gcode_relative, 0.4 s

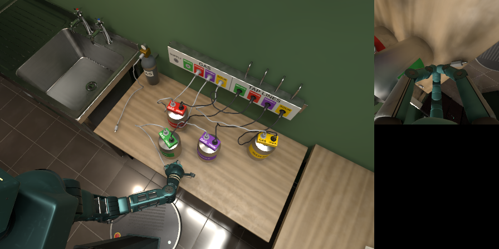R 341 -208 82, 48 26 -84, -79 55 -28, 0, tips 0 -8 153, 7 4 153, -7 4 153. Base. Camera 69 -350 1293, 40 6 -91, 11 -99 -2

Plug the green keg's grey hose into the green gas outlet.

G91 G1 X35.7 Y10.7 Z-15.1 A3.8 B-6.7 C-11.2 S0.0
